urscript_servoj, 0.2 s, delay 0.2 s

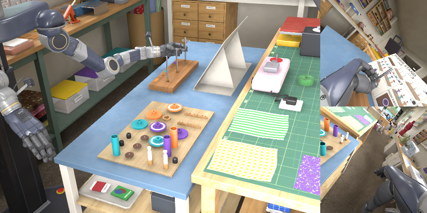R joints 43 49 -34 118 35 -115 18, 457 -257 173, 0 0 -100, 100 0 0, 96, tips 15 -12 123, 21 106 124, 4 106 125, -13 107 122, -28 104 102. L joints 69 52 37 35 68 -54 -12, 372 828 115, 100 -1 -1, -1 -100 -1, 3, tips 14 -38 124, 23 -56 125, 5 -56 125, -10 -43 56, -22 -42 51. Torso joints 527. Base. Camera 1282 -827 808, -48 73 -48, 85 53 -5
servoj([0.7514, 0.8493, -0.5980, 2.0609, 0.6040, -2.0096, 0.3105]) # right
rq_move(0) # right
set_thumb([0.015, -0.012, 0.123]) # right
set_index([0.021, 0.106, 0.124]) # right
set_middle([0.004, 0.106, 0.125]) # right
set_ring([-0.013, 0.107, 0.122]) # right
set_little([-0.028, 0.104, 0.102]) # right
servoj([1.2116, 0.9020, 0.6489, 0.6084, 1.1870, -0.9455, -0.2028]) # left
rq_move(248) # left
set_thumb([0.014, -0.038, 0.124]) # left
set_index([0.023, -0.056, 0.125]) # left
set_middle([0.005, -0.056, 0.125]) # left
set_ring([-0.010, -0.043, 0.056]) # left
set_little([-0.022, -0.042, 0.051]) # left
set_torso([0.527])
set_base([0.000, 0.000, 0.0000])

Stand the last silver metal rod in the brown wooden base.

servoj([1.2280, 0.9060, 0.6651, 0.5416, 1.2123, -0.9448, -0.2762]) # left
rq_move(255) # left
set_thumb([0.016, -0.054, 0.118]) # left
set_index([0.022, -0.049, 0.123]) # left
set_middle([0.005, -0.047, 0.121]) # left
set_little([-0.021, -0.041, 0.052]) # left
set_base([0.000, 0.000, -0.0002])
